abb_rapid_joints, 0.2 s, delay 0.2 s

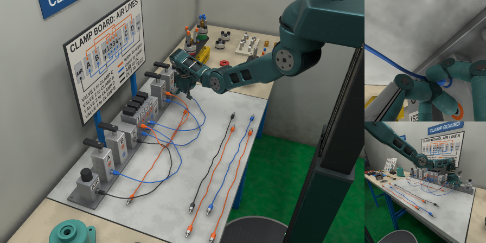R joints 27 45 47 -23 -98 -29, 582 -309 36, 42 -26 -87, 91 16 39, 17, tips 0 29 104, 9 5 133, -9 5 133. Torso joints 720. Base. Camera 28 923 973, 31 -71 -64, -92 -40 0
MoveAbsJ [26.7,44.8,47.3,-23.2,-97.7,-28.6], vmax, fine, tool0;
g_MoveTo 16.9;
Set_thumb [0.0,29.2,104.2];
Set_index [8.9,5.1,132.7];
Set_middle [-9.4,5.4,132.9];
Set_torso [720.2];
Set_base [0.0,0.0,0.0];

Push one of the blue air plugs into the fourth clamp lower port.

MoveAbsJ [25.7,49.4,37.7,-22.9,-93.1,-26.0], vmax, fine, tool0;
g_MoveTo 16.6;
Set_thumb [0.0,28.6,104.0];
Set_index [9.2,5.7,132.6];
Set_middle [-9.0,5.8,134.1];
Set_base [-0.1,0.0,0.0];
